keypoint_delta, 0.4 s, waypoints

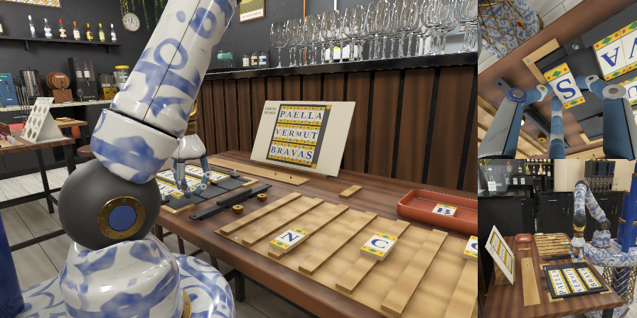R -136 264 716, 1 100 0, 25 0 97, 32, tips 0 -16 146, 35 20 146, -14 7 147. Base. Camera 291, -1 25 97, 100 4 0

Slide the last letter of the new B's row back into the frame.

R498504501504500516496500488t500504499i488492497m505502499 B500500500
